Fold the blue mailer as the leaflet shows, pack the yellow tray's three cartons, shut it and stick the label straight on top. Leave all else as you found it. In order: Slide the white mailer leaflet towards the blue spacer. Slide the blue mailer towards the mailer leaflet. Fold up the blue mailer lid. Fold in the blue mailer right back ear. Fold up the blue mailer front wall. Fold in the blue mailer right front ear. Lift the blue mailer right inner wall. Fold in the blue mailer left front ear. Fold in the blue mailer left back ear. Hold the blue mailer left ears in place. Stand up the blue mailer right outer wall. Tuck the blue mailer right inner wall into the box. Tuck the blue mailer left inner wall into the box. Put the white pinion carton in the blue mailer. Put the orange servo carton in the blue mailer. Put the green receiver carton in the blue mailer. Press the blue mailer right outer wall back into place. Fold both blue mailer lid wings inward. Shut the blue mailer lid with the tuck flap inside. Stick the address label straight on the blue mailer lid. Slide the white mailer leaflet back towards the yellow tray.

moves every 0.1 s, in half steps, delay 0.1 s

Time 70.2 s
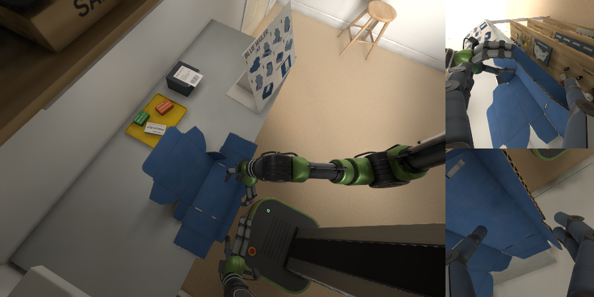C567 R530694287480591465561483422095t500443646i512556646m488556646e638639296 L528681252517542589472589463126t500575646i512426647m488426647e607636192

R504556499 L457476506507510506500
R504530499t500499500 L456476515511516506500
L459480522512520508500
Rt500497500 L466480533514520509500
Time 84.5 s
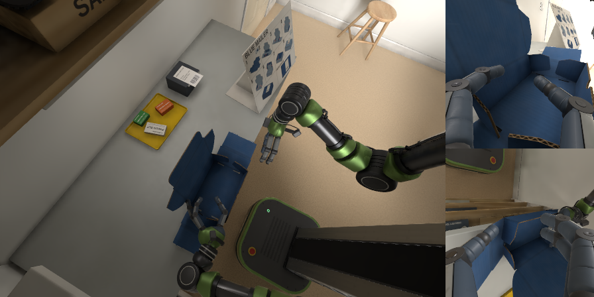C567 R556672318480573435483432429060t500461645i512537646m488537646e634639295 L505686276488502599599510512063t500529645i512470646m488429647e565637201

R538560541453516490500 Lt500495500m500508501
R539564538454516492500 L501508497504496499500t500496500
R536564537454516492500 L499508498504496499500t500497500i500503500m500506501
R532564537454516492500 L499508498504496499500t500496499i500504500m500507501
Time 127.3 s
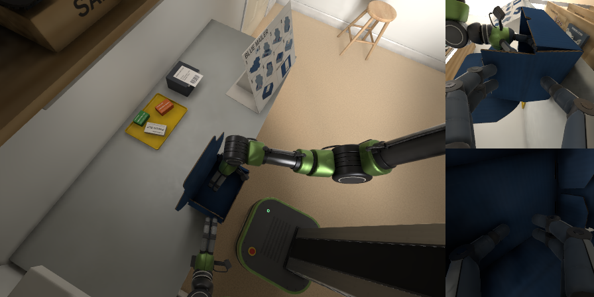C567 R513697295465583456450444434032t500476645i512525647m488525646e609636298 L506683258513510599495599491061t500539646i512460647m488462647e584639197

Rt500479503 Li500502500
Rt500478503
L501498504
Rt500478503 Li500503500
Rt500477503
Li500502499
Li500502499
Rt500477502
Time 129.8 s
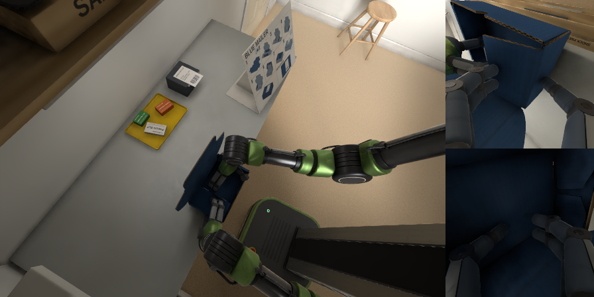C567 R513697295465583456450444434034t500475646i512525647m488525646e609636298 L507686269499573568463563432060t500539646i512462646m488462647e586639195

Rt500474501 L506510509475500514500i500499501
L504506505488500507500
Rt500473501
L503502501i500501500
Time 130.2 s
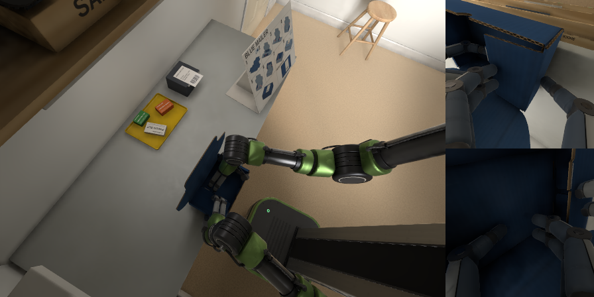C567 R513696295465583456450444434035t500473645i512525647m488525646e609636298 L508687270493581558458550424061t500539646i512460647m488462647e585639195

Rt500476502
Li500503500
Rt500477502 Li500503499
Rt500478502 L503506503493500503500t500495500i500505499m500505500
L507514508481502507500
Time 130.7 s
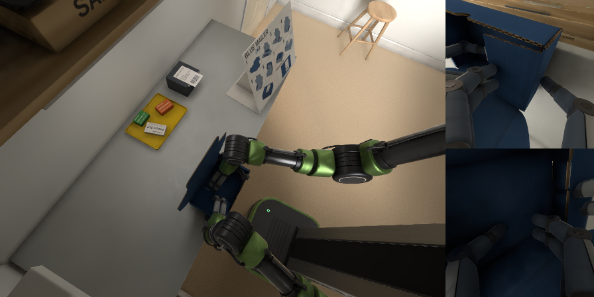C567 R513696295466583456450444434037t500472645i512525647m488525646e609636298 L508687270492581558458550424061t500539646i512460647m488462647e585639195

Rt500479502 L510522509468502512500t500495500i500505500m500505500
Rt500479503 L510524509459502516500t500500499i500500501m500505500
Rt500480503 L507526508457502517500t500501500i500499500m500505500
L502524506459502516500m500505500
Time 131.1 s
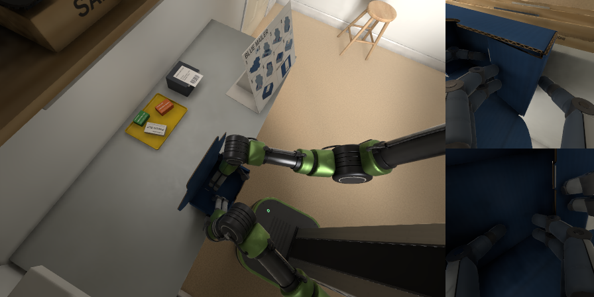C567 R513696295466583456450444434036t500472645i512525647m488525646e609636298 L509691270488589544455535418054t500535645i512462647m488468647e582639198

L500522504463502515500m500505500
Rt500480502 L499518503465500516500t500495499i500504499m500503499
Rt500480502 L500518500467500515500t500494499i500505500m500504499
Rt500481502 L499518498470500516500
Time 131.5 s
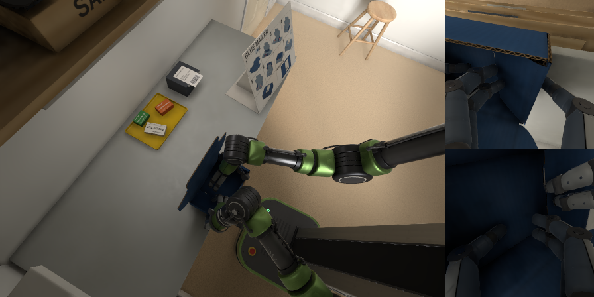C567 R513696296466583456450444434036t500472646i512525647m488525646e609636298 L509694271481594528453516413052t500536646i512462646m488471647e579639201

L499518496477500511500
L498518494
L494516491493500503500t500496500i500504500m500505500
Rt500482503 L494514490
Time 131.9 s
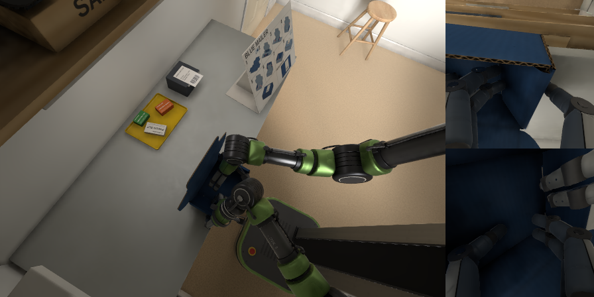C567 R513696296466583456450444434036t500473646i512525647m488525646e609636298 L509696270475596515452501412044t500531645i512466646m488473646e578639205

L493510488t500496500m500505500
L492506486t500496500i500504500m500505500
Rt500482502 L492504486i500504499m500505499
Lt500497499m500506499
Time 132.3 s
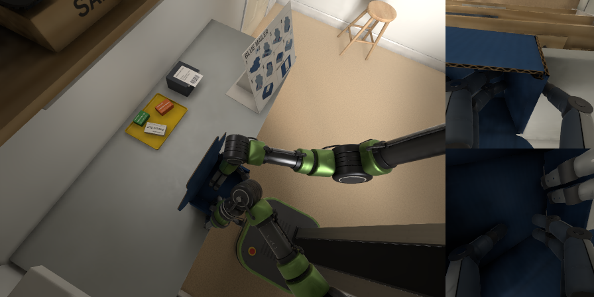C567 R513696296466583456450444434035t500473646i512525647m488525646e609636298 L508698268474596514452500412036t500526645i512470647m488475646e578639204

Lt500497499i500503499m500507499
Lt500497499i500503500
Lt500497500i500503500m500508499
R500500500500500500500 L500500500t500496499i500504499m500509498
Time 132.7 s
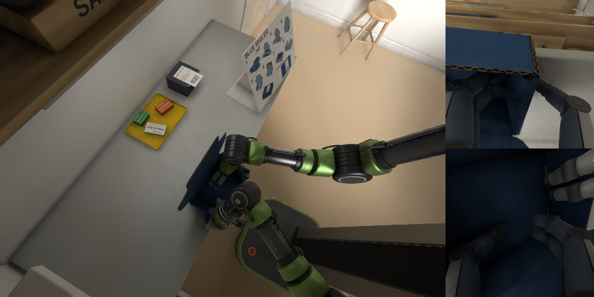C567 R513696296466583456450444434034t500474646i512525647m488525646e609636298 L507698267474596514452500412031t500522644i512473646m488476647e578639204

Lt500496499i500505499m500510498
Lt500495499i500506499m500511498
Rt500484501 Lt500495499i500506499m500511497
Rt500486501 Lt500495499i500507499m500512497
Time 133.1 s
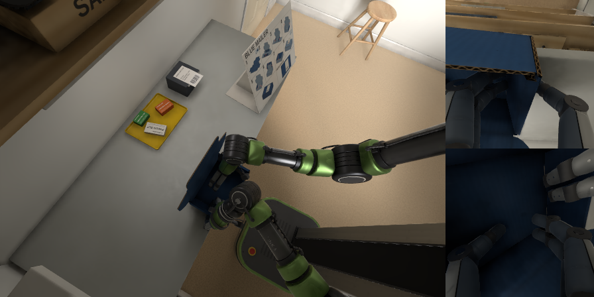C567 R513696295466583456450445434038t500470647i512525647m488525646e609636298 L507698267474596514452500412025t500518643i512475646m488478647e578639204

R505512502t500488501 L499500496t500494499i500507499m500513497
R507522502t500489501 L493500494t500494498i500508498
R509530501t500490501 L491502493t500492497i500508498m500514496
R509528501497500499500t500490501 Lt500492497i500509498m500515495
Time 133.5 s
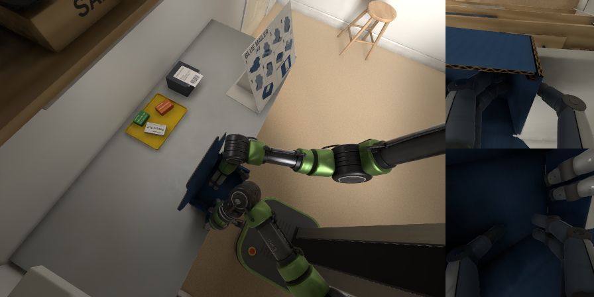C567 R513696296466583456450444433036t500472646i512525647m488525646e609636298 L507698267474596514452500412022t500516643i512477646m488479647e578639204

Rt500489502 L493502494t500491497i500510498m500516495
R506520498497500499500 Lm500517495
Rt500485503 Lt500490496i500511497m500517494
Rt500483503 Lt500489496m500517494
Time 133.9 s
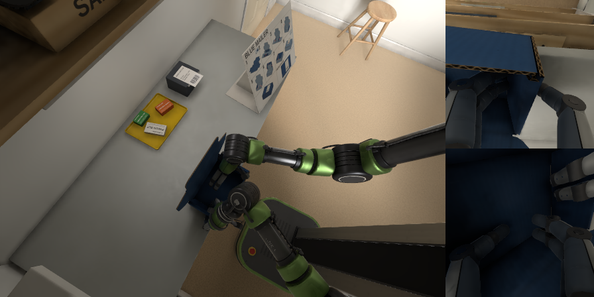C567 R513697296466583456450444434031t500477644i512525647m488525646e609636298 L506698267474596514452500412021t500516643i512477646m488480647e578639204

Rt500482503 Lt500488495i500511496m500518494
Li500512496m500519494
Rt500481503 Lt500487494i500513496m500519493
Rt500480504
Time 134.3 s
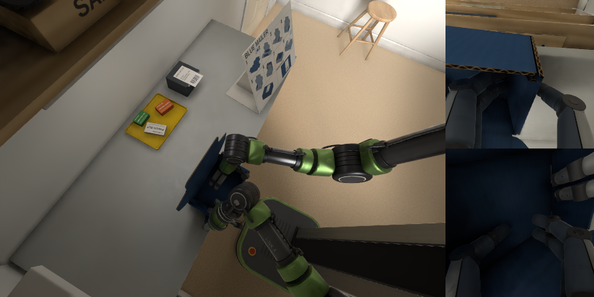C567 R513697296466583456450444434031t500477644i512525647m488525646e609636298 L506698267474596514452500412020t500516643i512478645m488480647e578639204

Lt500485494i500514496m500521493
Rt500479504 Lt500484493m500520493
hold
Rt500479503 Lt500483493i500510497m500518493
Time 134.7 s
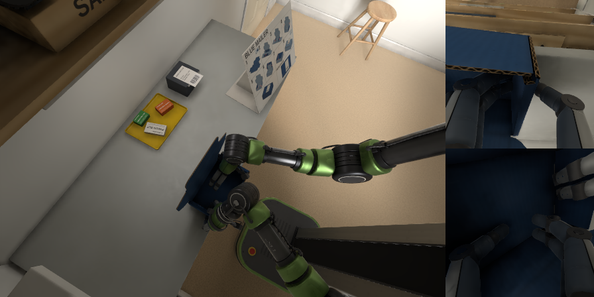C567 R513697296466583456450444434032t500476645i512525647m488525646e609636298 L506699266474596514452500412010t500513642i512485644m488486645e578639204

Rt500478503 Lt500483492i500509497m500518493
Lt500483493i500509497m500515494
Rt500478503 Lm500516494
Rt500477503 Li500509496
Lt500483492
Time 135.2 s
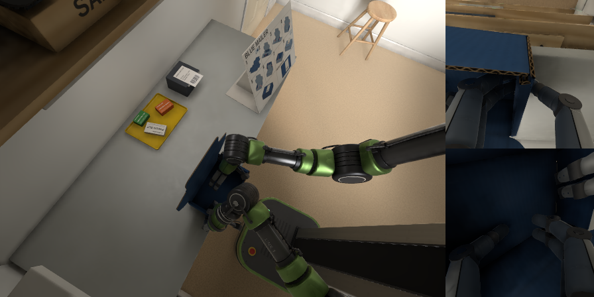C567 R513697296466583456450444434033t500475645i512525647m488525646e609636298 L506699266474596514452500412004t500510642i512489643m488490646e578639204

Lm500516493
Rt500476503
Lt500485492m500515493
L503498501509502501500t500487495i500506498m500513495
L504498499520506501500t500489495i500505498m500511495
Rt500475503 L503498497530510501500t500490496i500504499m500510496
L503500497535512501500t500491496i500503498m500509496
L503498497537512502500i500503499
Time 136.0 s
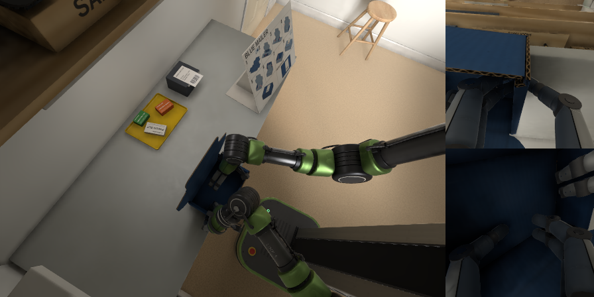C567 R513697296466583456450444434033t500475645i512525647m488525646e609636298 L506699266474594521450506414005t500511642i512489644m488489646e580639200

R506518498t500474503 L503498497537512502500t500492497m500509496
R502492493500500500500 L503498497531510503500
R495456487504500499500 L504498499t500493498
R481432473512494497500
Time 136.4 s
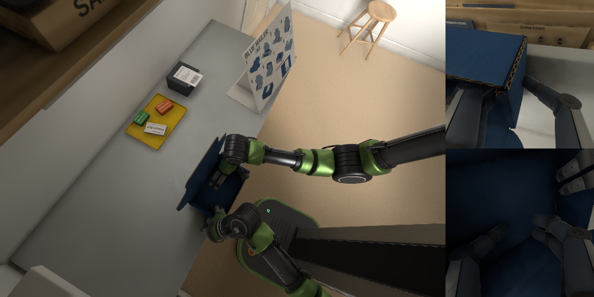C567 R513696296466583456450445434037t500471647i512525647m488525646e608636298 L506699265476588541444522420005t500510642i512488644m488489646e587639192

R466420457522484496500t500483500 Lt500496500i500503499m500508497
R452422439526476496500t500507499 Lt500497500
R449438430528474493500t500519498
R448462424520482496500t500521498 Lt500497499
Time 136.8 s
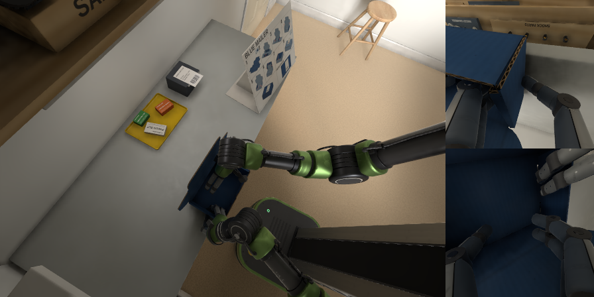C567 R509686291470587462453452426056t500452648i512525647m488525646e603635296 L506698266476587544443524421005t500510643i512487645m488488647e588639191

R452488422512488497500t500514498
R466502440
R481504462 Lt500496499i500505498m500509497
hold
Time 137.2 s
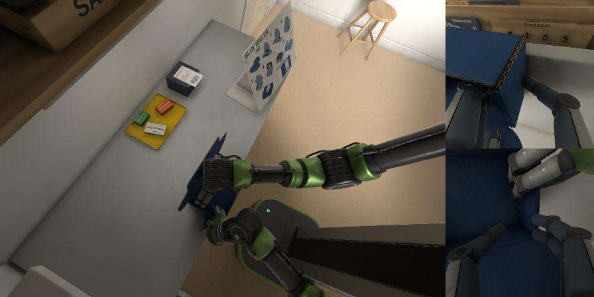C567 R501683279475591468459460418035t500473646i512525647m488525646e593630291 L506698265476586544443524421005t500510643i512487645m488488647e588639191

hold
hold
hold
hold
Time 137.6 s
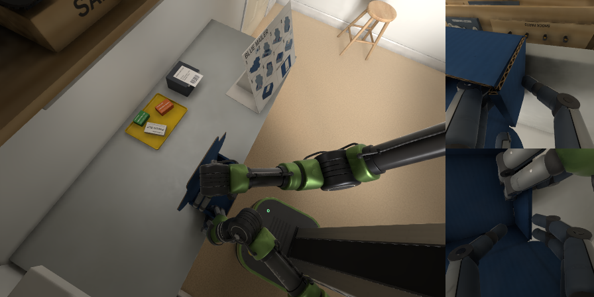C567 R500683277475591467459459418035t500473646i512525647m488525646e593630291 L506698266476586544443524421005t500510643i512487645m488488647e588639191

hold
R503500503
hold
hold
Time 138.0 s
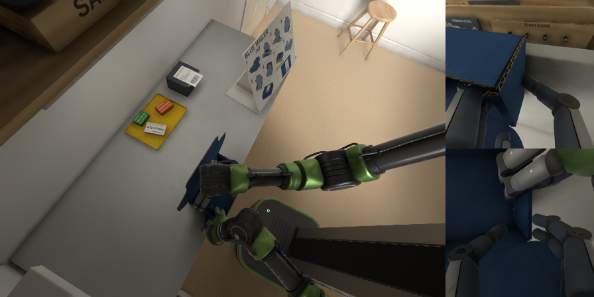C567 R500683278475591467459459418035t500473646i512525647m488525646e593630291 L506698266476586544443524421005t500510643i512487645m488488647e588639191

R503500501
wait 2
R498504501500502500500
R496508501 L502500499
R497516503
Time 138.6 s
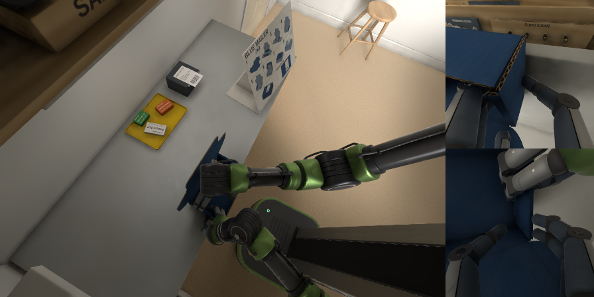C567 R500684278475591467458459419035t500473646i512525647m488525646e592630291 L506698266476586544443524421005t500510643i512487645m488488647e588639191

R499524503 L502502499
R501528504
R504528505
R507528506495500504500
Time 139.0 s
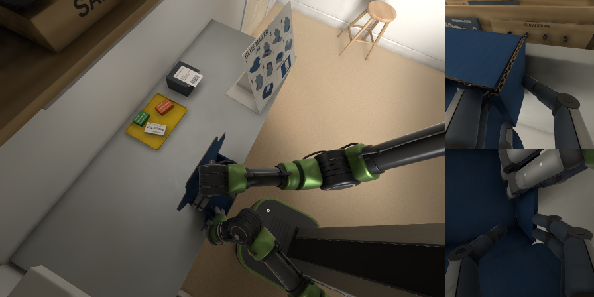C567 R499686278475591467458459419036t500473646i512527647m488525646e592630291 L506698265475586544443524421005t500510643i512487645m488488647e588639191

R507532506491500506500i500497500 Li500506497m500509496
R507534506484500508500i500495500 Lt500495498i500507497m500510496
R506532504482498509500i500493500m500496501 Lt500493497i500508496m500511495
R506528504486500508500i500490499m500494501 Li500509496m500512495
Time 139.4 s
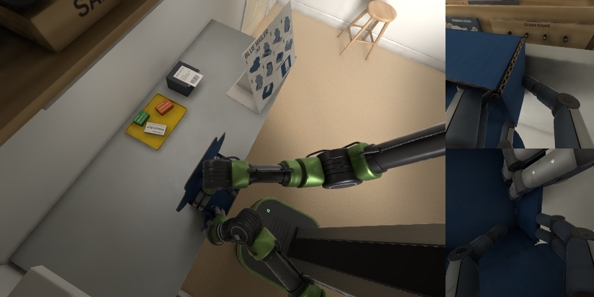C567 R500688279470586459461450423041t500473646i512532647m488530646e595631293 L506698265475586544443524421005t500510643i512488644m488489647e588639192

Ri500489499m500492501
R504522500499500498500i500487498m500490501
Ri500485498m500489500
Ri500484497m500488500
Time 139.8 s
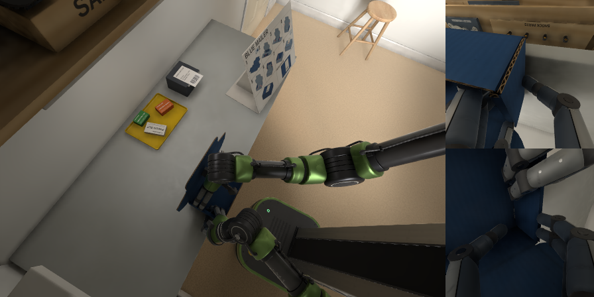C567 R500689279467583455463445425041t500473646i512532648m488531647e597632294 L506699266475586544443524421005t500510643i512488644m488489647e588639192

Ri500483497m500487499
R504522499505500496500i500482496m500487499 Lt500494498i500508496m500511495
R504526500496500500500i500481496m500486499 L502502499t500496499i500507497m500510496
R505532502485500506500m500486499 L502504499i500506497m500509496
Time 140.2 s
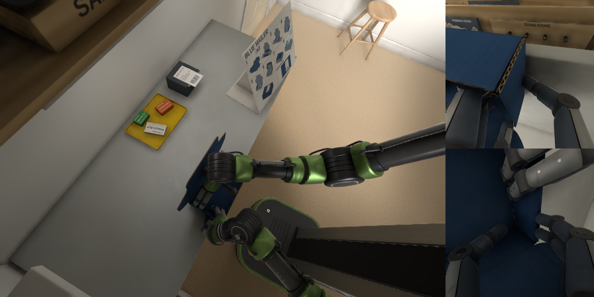C567 R499688279467583454464444425039t500473646i512530648m488529647e597632294 L506699266475586544443524421005t500510643i512488644m488489647e588639192

R506536504477498511500i500480495m500486499 Lt500497500i500506498
R506538504473498513500i500480495m500485499 L502506499i500505498
R506540504471498514500i500479494m500485498 L502508499t500498500m500508497
R505540502471498514500i500478494m500484498
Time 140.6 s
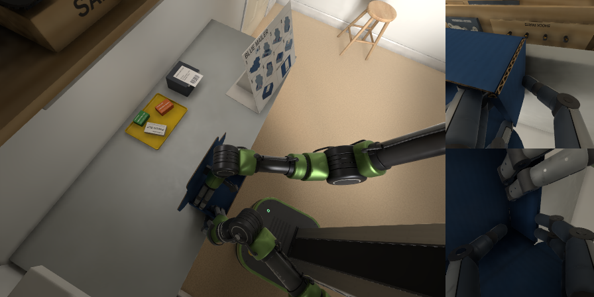C567 R499690279460570441471429435039t500473646i512530648m488529647e602634297 L506699266475586544443524421005t500511644i512488644m488489647e588639192

R505542502471498514500i500477494 Lt500497499
R504540500473496513500i500476493m500482497
R504536500481498507500i500475493 L500506500
R504532500i500473492m500480496
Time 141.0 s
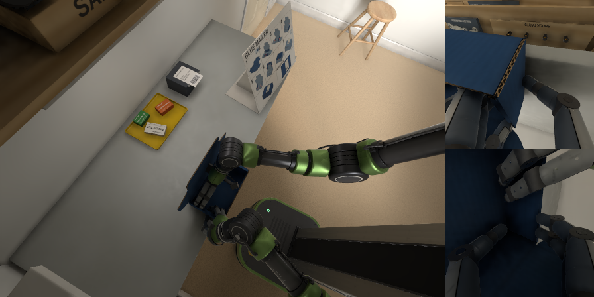C567 R499692279455556430479418447040t500473646i512531648m488529648e605635298 L506699266475586544443524421006t500511644i512488644m488489648e588639192

Ri500472491
R504524500i500471490m500478495
R504510499i500470490
R502492495i500469489m500477494
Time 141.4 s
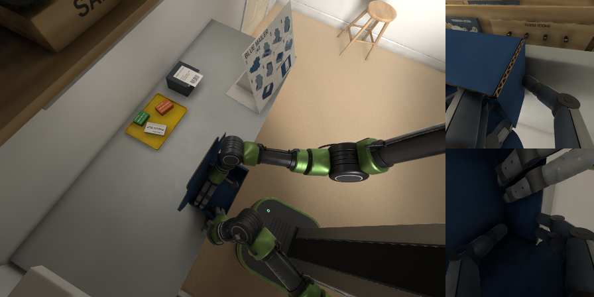C567 R499692279454552428480415451040t500473646i512531648m488529648e605635299 L506699266475586544443524421005t500511644i512488644m488489648e587639192

R503472497515500488500i500468488m500477494 L499500498
R504458500522500485500m500479494 L501496497
R507464502523500487500i500476490
R503468501i500507504m500507502 L502496499
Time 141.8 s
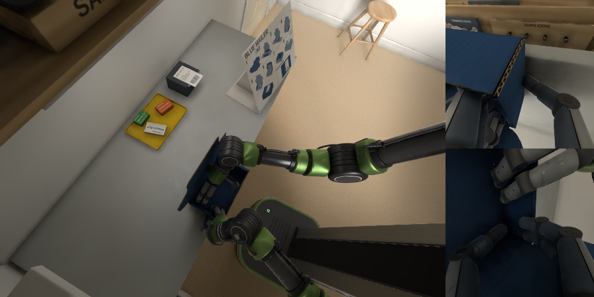C567 R499687279458561433475421444014t500473646i512502637m488508642e605635298 L506699266476586544443524421006t500511644i512488644m488489648e588639191

R504484499i500520509m500516504 Lt500499500i500503499m500506497
Ri500522509m500517504 Li500501499
Ri500515504 Lm500505498
hold
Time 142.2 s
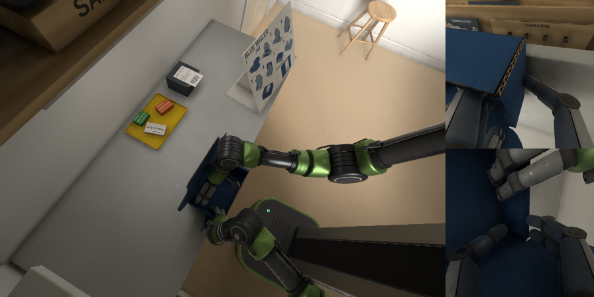C567 R500686279458563435474423442031t500473646i512520646m488522646e604635298 L506699265476586544443524421006t500511644i512487645m488489647e588639191

R506494504t500498499i500506500m500505500 Lt500497499i500503499m500506497
R522470524t500489500i500512500m500512500 Lt500491496i500508497m500511495
R544442547502500499500t500484500i500517500m500517500 Lt500487495i500511496m500514494
R563436578508502499500i500514500 Lt500488495m500514494
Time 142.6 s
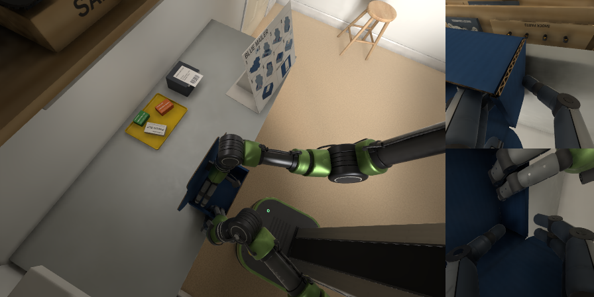C567 R501684280458563435474423442045t500468646i512530646m488530647e605635298 L506699266476586544443524421005t500511644i512488644m488489647e588639191

R572446601515506500500 Lt500488495m500515494
R574462617520508501500m500503500 Li500511496
R574472623522508502500
R576480627524506501500 L494500502500494500500
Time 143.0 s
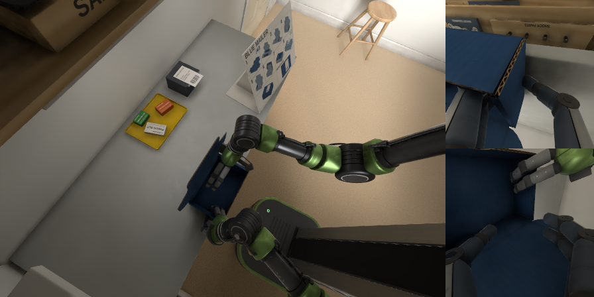C567 R511675296456568441473428437067t500458646i512541646m488541647e613637299 L506699266476586544443524421004t500510644i512488644m488489647e588639191

R578484626522506500500 L488498503500486500500
R579490628512500502500 L482498503500480500500
R579494630501494502500 L480496504500478500500
R578498633492490501500 L480498504500476500500
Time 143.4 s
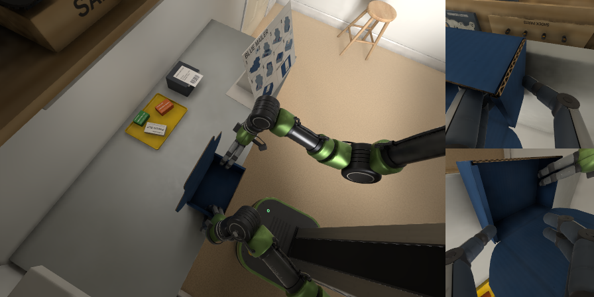C567 R524673318455573448472433431067t500457646i512541646m488541647e622638300 L504699266472586542450524417004t500510644i512489644m488489648e586639194

R575502630487488501500 L480498504500476500500
R552504621487490501500 L481498505500476500500
R520506606487492499500 L480498504500476500500
R467508586488496496500 L480498504500476500500
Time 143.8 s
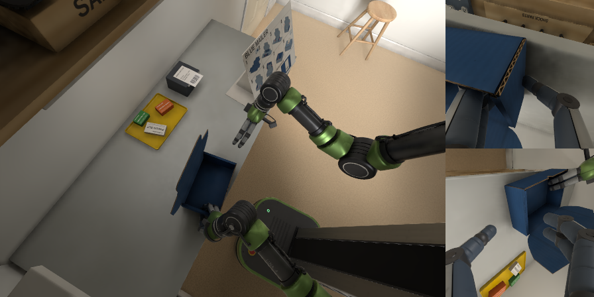C567 R533673335457569441476429434067t500457646i512541646m488541647e621638304 L501698267468587538460524412004t500510644i512489644m488489648e583639196

R427510565489498494500 L480498504500478500500
R426508542 L486498501500484500500
Lm500515493
Li500510495
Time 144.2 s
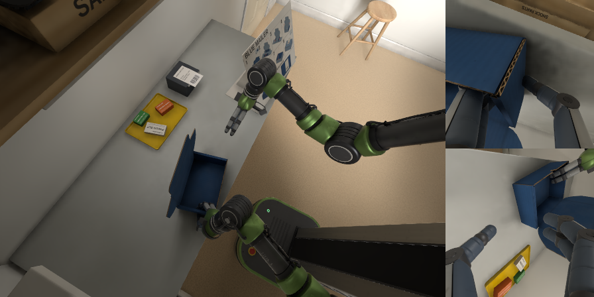C567 R523675346460566436475426438067t500457646i512541646m488541647e608634316 L497698267464587534470524408004t500510644i512489645m488489648e580639200

hold
hold
R501498497
hold
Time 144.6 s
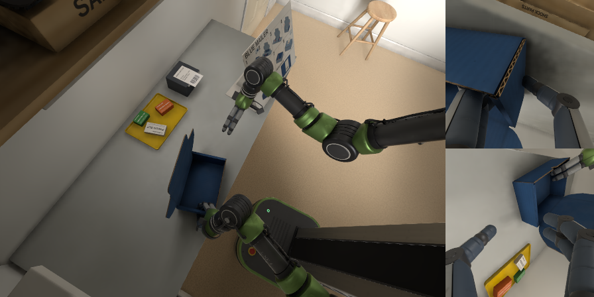C567 R523675346460566437475426438067t500457646i512541646m488541647e607633316 L498698267463587534470524407004t500510644i512489644m488489647e580639200

hold
R499498498 L499500498
R499498496
hold
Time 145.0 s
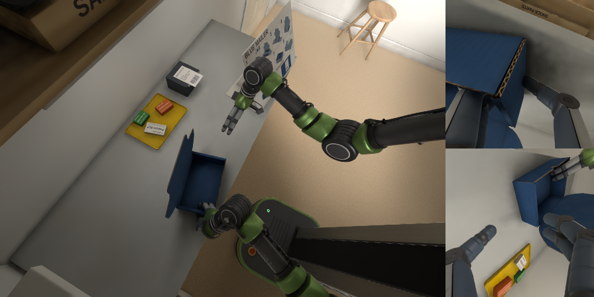C567 R522675346460567437475426438067t500457646i512541646m488541647e607633316 L497698267464587534470524407004t500510644i512489644m488489647e580639200

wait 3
Lt500494498i500505498m500508497
Lt500499500i500501500m500501500
Lt500501500i500499500m500498500
Lt500503500i500497500m500497500
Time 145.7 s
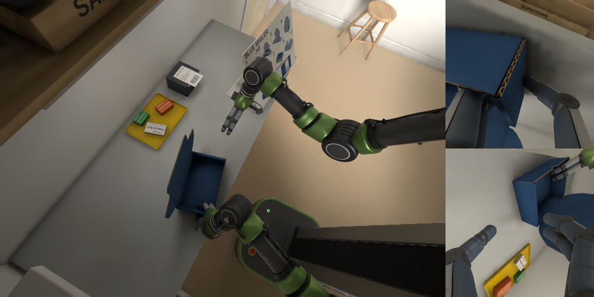C567 R522675346460567437475426438067t500457646i512541646m488541647e607633316 L497698267463587534470524407006t500511644i512488645m488488648e580639200

Lt500504499i500496499m500497499
Lt500509500i500491500m500489499
Lt500518501i500482502m500482499
Lt500519501i500482502m500481499
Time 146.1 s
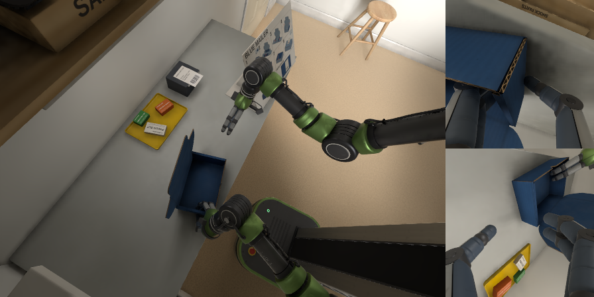C567 R522675346460567437475426438067t500457646i512541646m488541647e607633316 L497698267463587534470524408015t500516644i512484644m488484647e580639200

Lt500514501i500488501
hold
Lm500498500
Lt500502500i500499500
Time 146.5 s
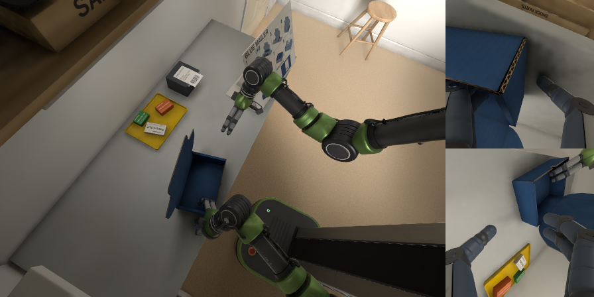C567 R522675346460567437475426438067t500457646i512541646m488541647e607633316 L497698267463587534470524408049t500533645i512467646m488466646e580639200

hold
Lt500502501
L506478498t500502501
L511440496
L519412488504498499500
L525404477511498496500
